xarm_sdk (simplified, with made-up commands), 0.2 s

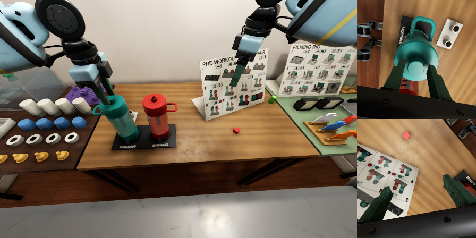R 536 -228 300, 0 0 -100, -82 57 0, 92. L 502 216 256, 0 0 -100, 100 0 0, 39. Base. Camera 175 -4 520, 63 -4 -77, -6 -100 0
right.set_servo_cartesian([535.9, -227.6, 300.2, -179.7, -0.1, -124.8])
right.set_gripper_position(708)
left.set_servo_cartesian([501.8, 216.0, 256.2, -179.8, 0.1, 90.2])
left.set_gripper_position(302)
base.move(0.0, 0.0, 0.0)

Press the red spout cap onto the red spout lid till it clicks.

right.set_servo_cartesian([530.1, -242.3, 269.3, -179.7, -0.1, -125.2])
right.set_gripper_position(605)
left.set_servo_cartesian([493.8, 229.4, 280.5, -179.7, 0.1, 90.2])
base.move(0.1, -0.1, 0.0)
